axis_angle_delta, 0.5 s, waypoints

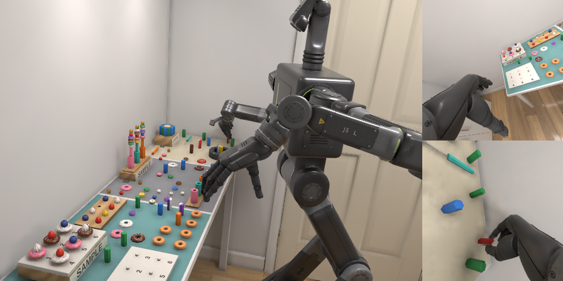R 123 -740 842, -41 -18 -89, 40 -92 0, 4, tips 15 33 125, 16 61 126, 6 44 74, -10 40 66, -21 39 60. L 276 439 1113, 0 0 -100, -100 0 0, 96, tips 15 12 123, 21 -106 124, 4 -106 125, -13 -107 122, -28 -104 102. Base. Camera 409 1195 1503, -9 -94 -33, -99 7 7

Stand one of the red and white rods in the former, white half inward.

right position: 0.0 0.0 0.7; gripper: 0.0; thumb: 0.1 0.9 -0.3; index: 0.1 -0.9 -0.3; middle: 0.0 0.0 -0.5; ring: 0.0 0.0 -0.5; little: 0.1 0.1 -0.5
left position: 0.0 0.0 0.0; rotation: -0.95 0.32 -0.04 0.1
base: 0.0 0.0 0.0
